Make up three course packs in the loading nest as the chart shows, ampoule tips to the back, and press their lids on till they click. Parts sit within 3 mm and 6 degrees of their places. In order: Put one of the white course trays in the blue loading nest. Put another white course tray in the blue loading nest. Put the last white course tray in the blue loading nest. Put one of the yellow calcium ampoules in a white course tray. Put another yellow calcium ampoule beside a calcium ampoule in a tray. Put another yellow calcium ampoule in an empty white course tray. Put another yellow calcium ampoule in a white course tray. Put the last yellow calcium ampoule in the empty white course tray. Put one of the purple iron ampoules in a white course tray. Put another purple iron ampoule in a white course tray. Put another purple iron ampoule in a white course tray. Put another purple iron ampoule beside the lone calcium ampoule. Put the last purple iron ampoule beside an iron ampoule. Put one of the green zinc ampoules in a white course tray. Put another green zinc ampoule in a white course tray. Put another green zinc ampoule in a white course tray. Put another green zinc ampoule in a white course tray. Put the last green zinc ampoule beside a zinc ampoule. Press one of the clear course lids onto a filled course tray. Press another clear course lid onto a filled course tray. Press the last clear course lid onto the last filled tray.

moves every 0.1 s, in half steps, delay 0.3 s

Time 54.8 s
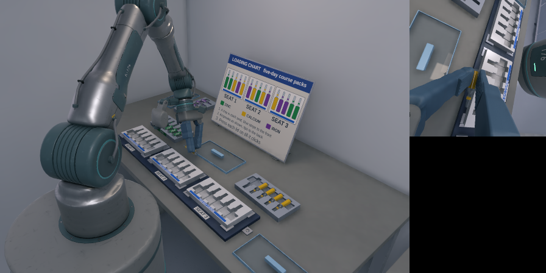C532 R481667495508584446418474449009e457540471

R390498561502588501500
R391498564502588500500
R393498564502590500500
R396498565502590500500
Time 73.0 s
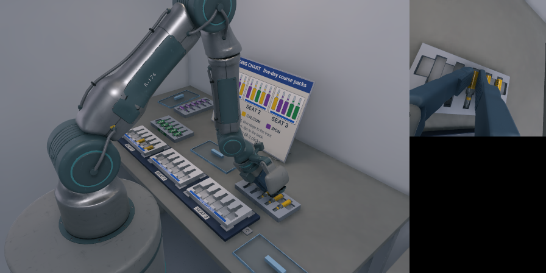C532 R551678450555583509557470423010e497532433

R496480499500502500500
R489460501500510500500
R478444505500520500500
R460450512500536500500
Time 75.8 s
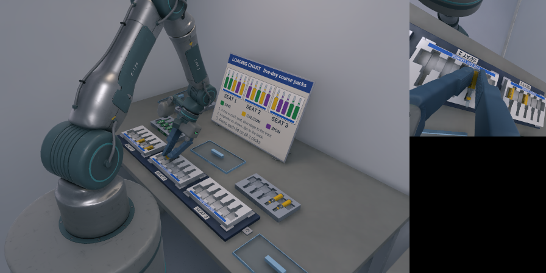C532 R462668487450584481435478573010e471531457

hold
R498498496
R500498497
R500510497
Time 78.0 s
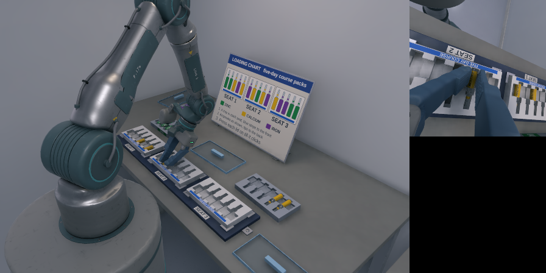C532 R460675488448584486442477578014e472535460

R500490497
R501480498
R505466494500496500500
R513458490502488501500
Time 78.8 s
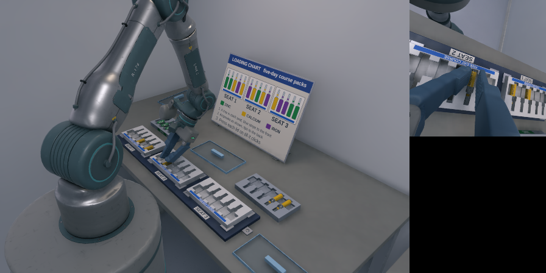C532 R462670487449584485439477576014e471531457

R586498450500414500500
R589498449500414500500
R590498450498412500500
R592500451498412498500
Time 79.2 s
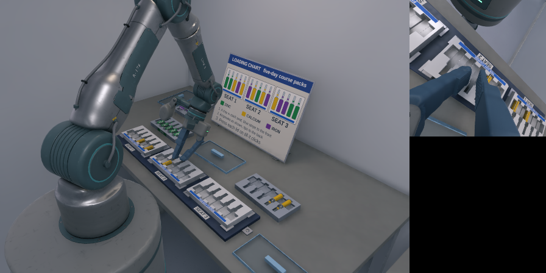C532 R475667481459584464412475541014e473533458

R593500451498412498500
R592498452498412500500
R594496454498412499500
R594496454498414499500
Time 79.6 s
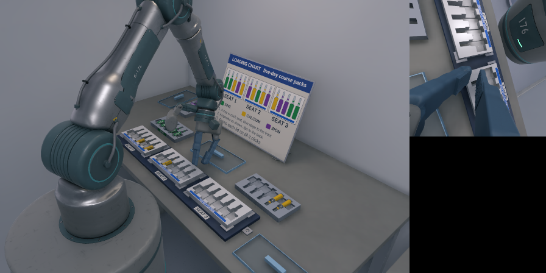C532 R495667470490584447406474477014e473533458

R596498455497414498500
R596498456497412497500
R595496458498412497500
R593496459496414497500
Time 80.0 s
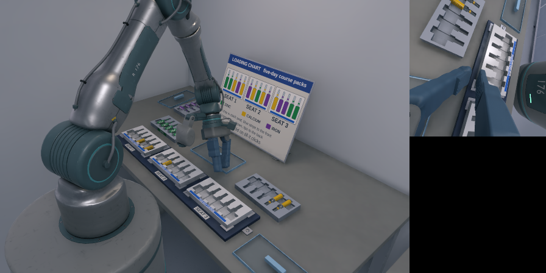C532 R514667461521584450436473428014e474529453

R589496462497418497500
R584498467498424498500
R576498469498428498500
R570502472498432498500
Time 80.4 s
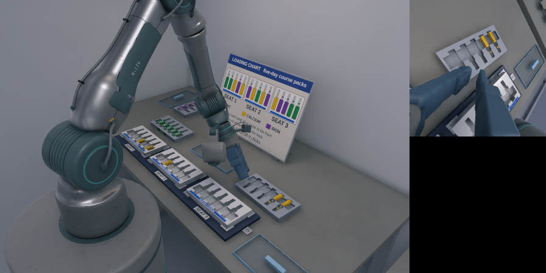C532 R531667453544583467481472406014e478525446

R565504473499436498500
R554518476499446497500
R541530481499458497500
R523530491499476497500
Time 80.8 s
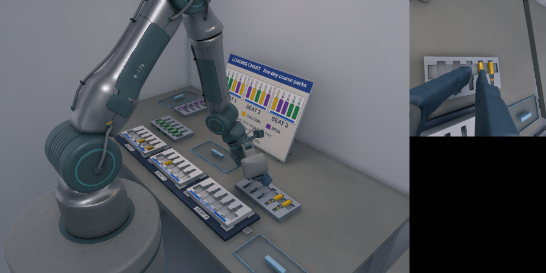C532 R547667447555583492530471409014e486523433

R508520496501490498500
R497508500
R496500499500500500500
hold
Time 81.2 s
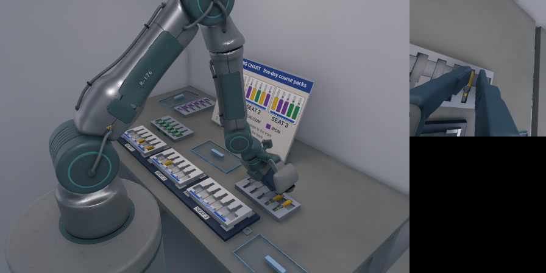C532 R556672444555583508556470422014e496527426

R498498499
hold
hold
R497498500
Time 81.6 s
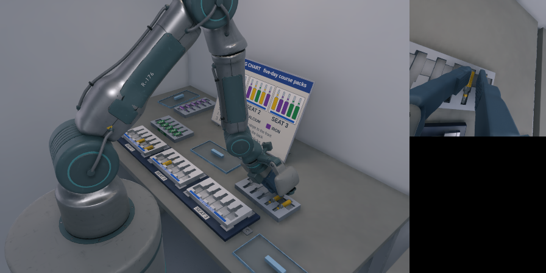C532 R556674444555583509556471423014e497528426

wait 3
R496506499
R496514499
R498518499
R498516499
R498512499
R496506499500500500494
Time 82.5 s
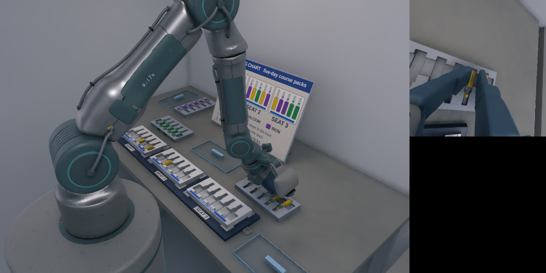C532 R556676444555583509556471423014e499530427

R497500500
hold
R498500499500500500496
hold
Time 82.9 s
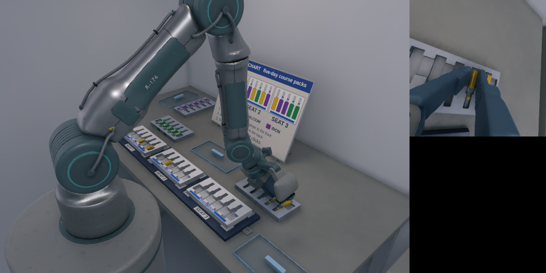C532 R556678443555583509556471423014e500532428

hold
R498498499
R498490499
R496480499500500500500
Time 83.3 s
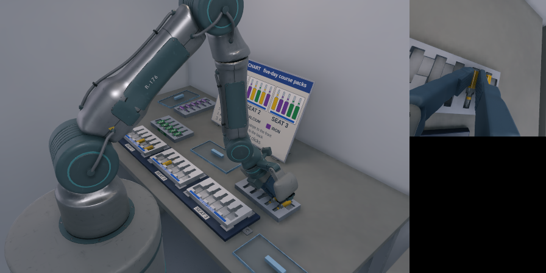C532 R556678444555583508556471423010e500532428

R487458503500510500500
R475444506500524500500
R459448511500542500500
R444468515502554501500
R435484518502564501500
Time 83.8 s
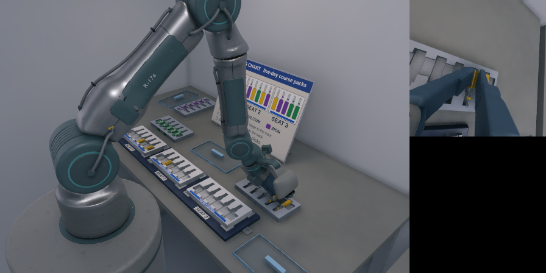C532 R555673444555583506553471420010e494526427

R428492519502570501500
R425498521501574503500
R417502522502580502500
R411502525502586502500
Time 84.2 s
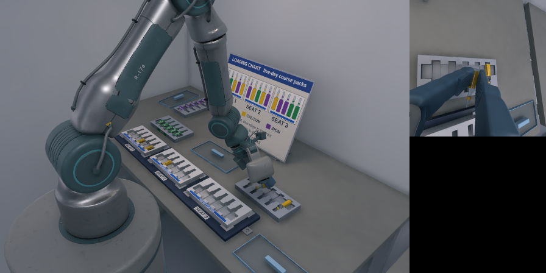C532 R546667446555583489524472407010e486523434

R404502526502590502500
R404500528503592503500
R404502530503592503500
R407500533504592502500
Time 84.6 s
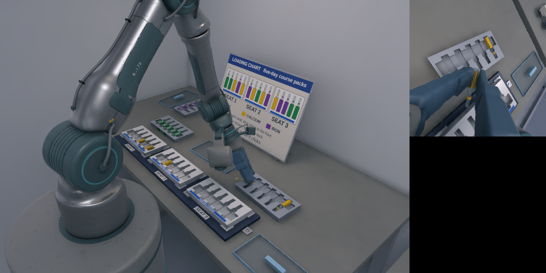C532 R528667452539583459464473411010e477527448

R408500533503592500500
R410500533502592501500
R411500533502592501500
R414500533502592501500
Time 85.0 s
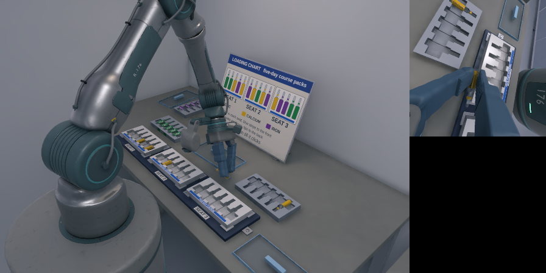C532 R512667457512583446422475443010e476530453

R416498533502594500500
R417498536502594500500
R418498535502592500500
R420500533502590499500
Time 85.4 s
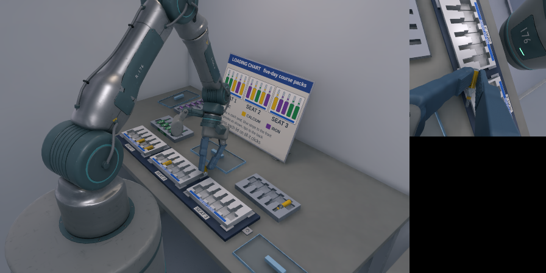C532 R492667465475584451403476509010e478532454

R434504528501576502500
R452508522501558502500
R471510513501534501500
R487510505500516500500
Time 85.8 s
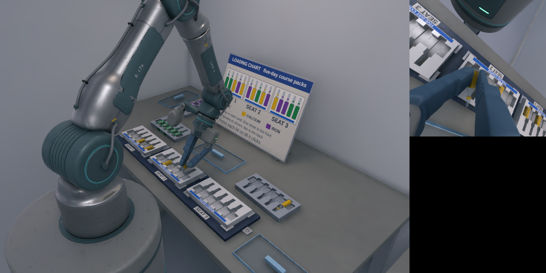C532 R475667473452584475427478565010e478529451

hold
hold
hold
hold
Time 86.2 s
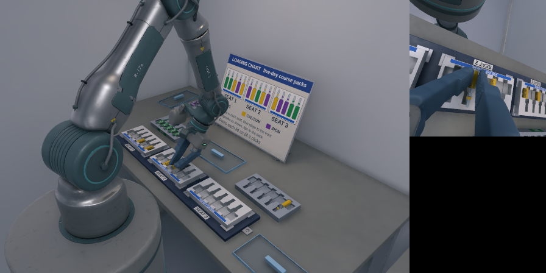C532 R470669475448584486442477578010e478529450

hold
R500508500503500500500
R501518498
R500522497
R500520497
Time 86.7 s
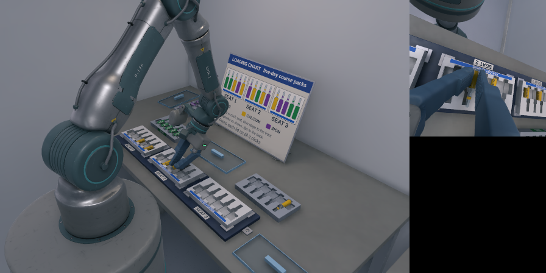C532 R470670475448584486442477578010e478530451

R498514499
R500508500500500500510
R498502499500500500503
R498498499
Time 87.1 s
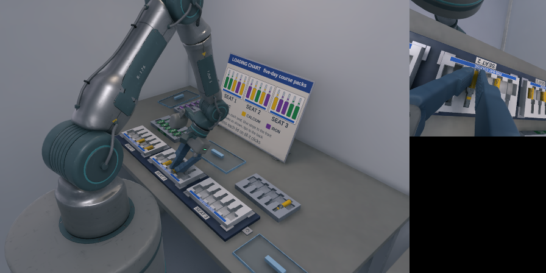C532 R471674475448584487442476578010e480533453

hold
hold
hold
hold
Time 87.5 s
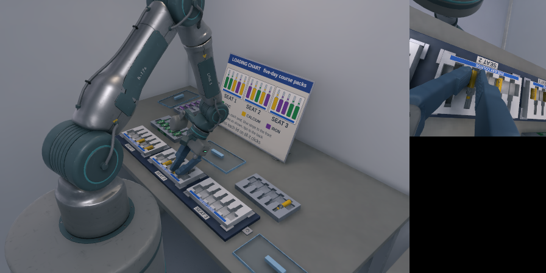C532 R471675475448584487442477578013e481533453

hold
hold
R498490499
R500480497500498500500
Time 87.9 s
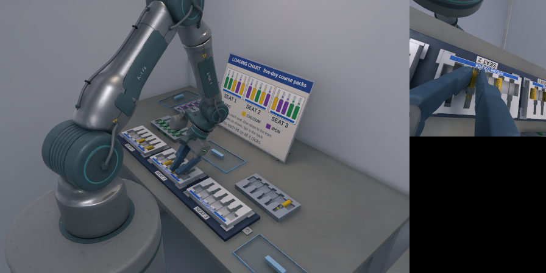C532 R471675475448584487442477578013e480533453

R505466494501492498500
R516458490501482498500
R536466478500458500500
R559480467500436500500
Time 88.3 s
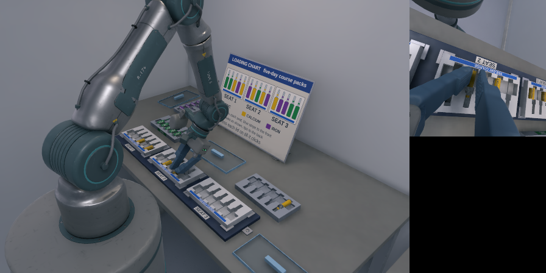C532 R471673475448584486442477578013e479531452

R576494459500418500500
R586496455500410500500
R589498454498408501500
R590498454498408501500
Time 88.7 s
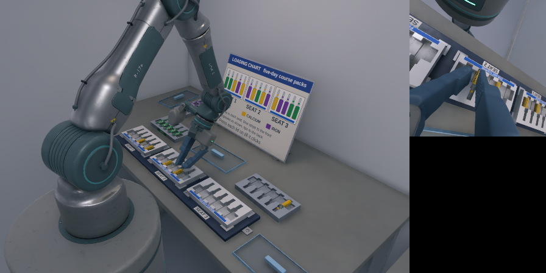C532 R477667472453584474423476560013e479530451

R592500453498406500500
R594498455498406498500
R595498456498406498500
R594496456498406499500
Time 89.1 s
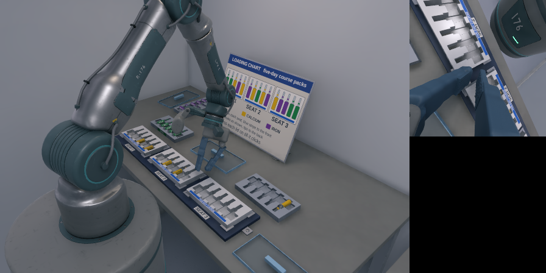C532 R495667463476584452403474503013e479532453

R596498457496406498500
R599496458497406498500
R599496460497406497500
R597496462498406497500
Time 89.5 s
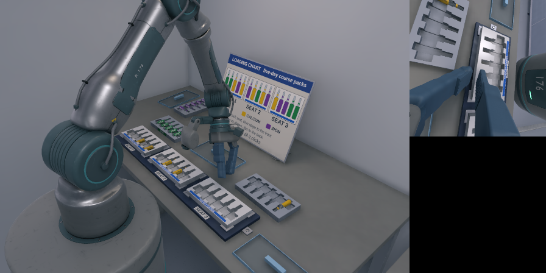C532 R517667453514584448427473438013e479529449

R588498465497412497500
R579498469497420497500
R574498474498426498500
R569498474498430498500
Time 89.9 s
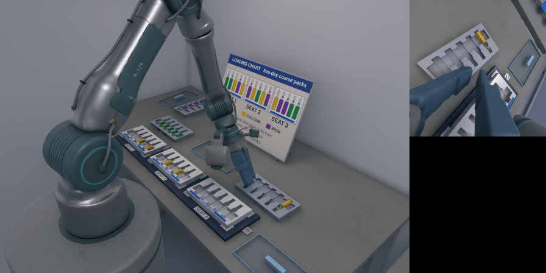C532 R534667446541584463472473408013e481525442

R567500476498434498500
R559512478499440498500
R552526481499446497500
R533532486499462497500
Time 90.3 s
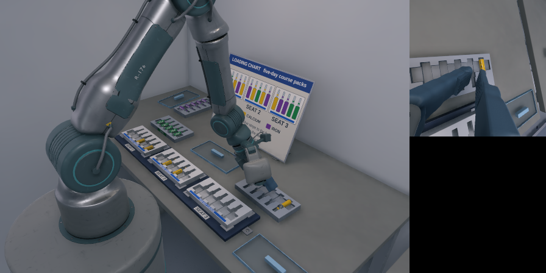C532 R550667441554583488523472407013e488523431

R513526495501482498500
R500514500
R497504500
R497500497500500500500
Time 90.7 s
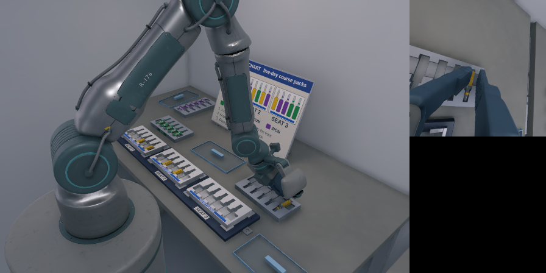C532 R560672437555583507555471422013e498527421

hold
hold
R497502500
R498510499498500499500
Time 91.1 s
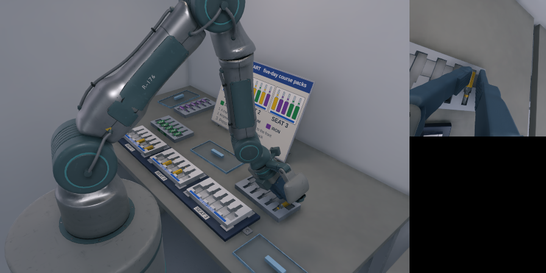C532 R561674437555583509556471423013e500528421

R498518499
R498518499
R497512500
R497506500500500500495
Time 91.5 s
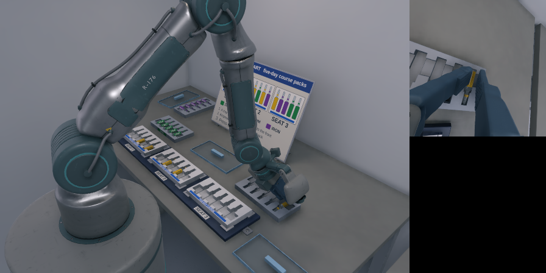C532 R561675437555583509556471423013e501529421

R497502500
hold
hold
hold
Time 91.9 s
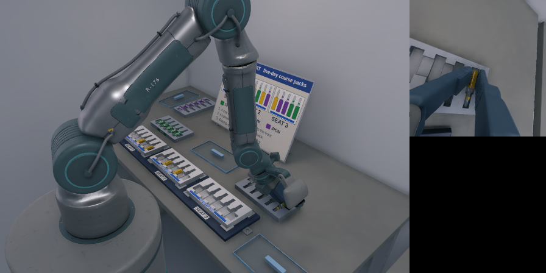C532 R561678437555583508556470423013e503532422

hold
hold
hold
hold
R498494499500500500496
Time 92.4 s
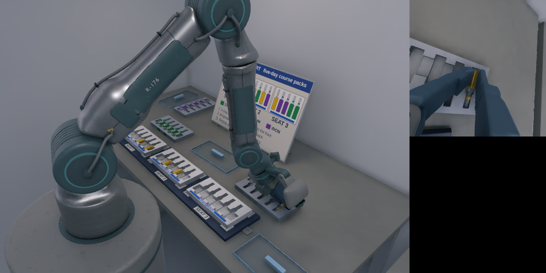C532 R561678437555583508556470423011e503532422

R498486499
R493466499500506500504
R483446499500516500500
R470446502500532500500
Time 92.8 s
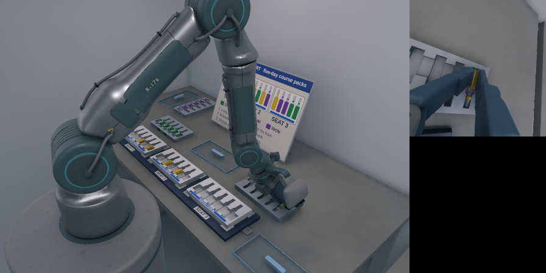C532 R561678437555583508556470423010e503532422

R457460501502550501500
R448478503502562501500
R442490504502568501500
R437498505501572503500
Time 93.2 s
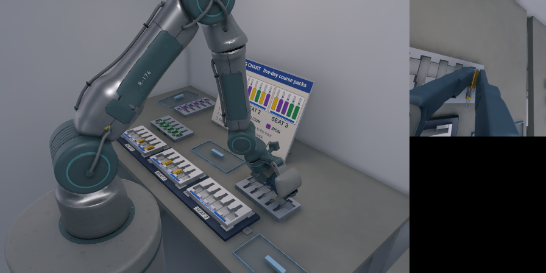C532 R557669437556583500544471415010e496525423

R431500505501580502500
R425502505502586502500
R420502508502588502500
R420502508503588504500
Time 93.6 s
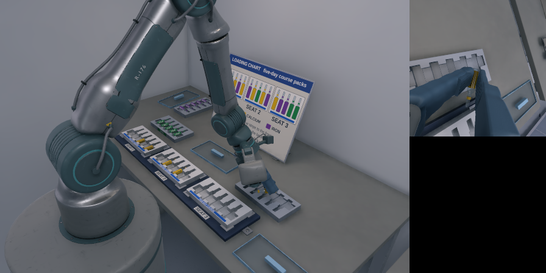C532 R545667438548583472491472404010e486524435

R422500510503588503500
R425502510501588502500
R426502512501588502500
R425500512501590501500
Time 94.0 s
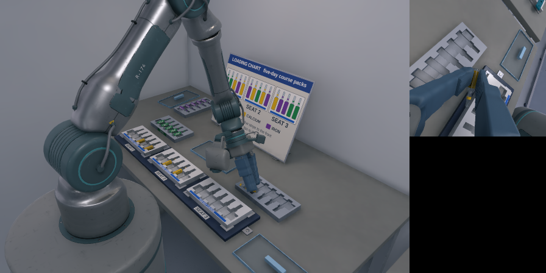C532 R531667440527583452443473422010e484526441

R428498513503590499500
R430500513503588499500
R431500513502588501500
R432500513502590500500
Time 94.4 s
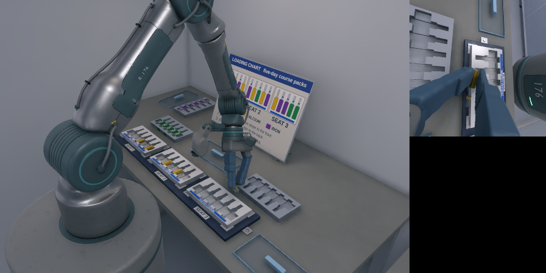C532 R515667443491584446406475477010e486530444

R432498515502590500500
R433498514500588500500
R439500515500582500500
R447504512500574500500
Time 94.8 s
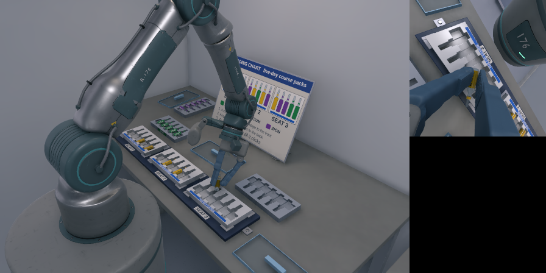C532 R503667446466584458407476528010e489530442

R463504507500554500500
R479502503500532500500
R490500502
R494500501500504500500
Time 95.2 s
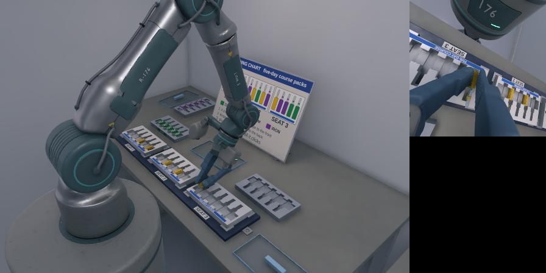C532 R492668449449584481435477573010e490528436

hold
R498498499
hold
R501508498
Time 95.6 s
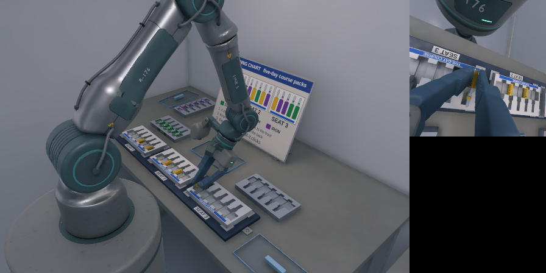C532 R490668449448584486442477578010e491527434

R504522501
R504528501
R500526500501498498500
R498518499
R496512499501500498510
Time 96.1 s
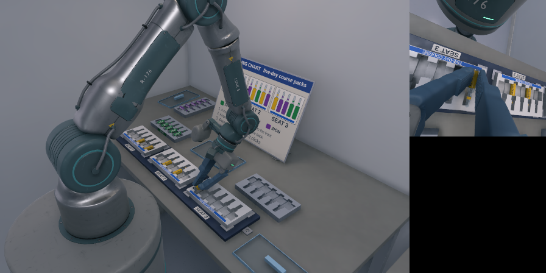C532 R491672449448584486442477578010e493530436

R497506500500500500504
hold
hold
hold
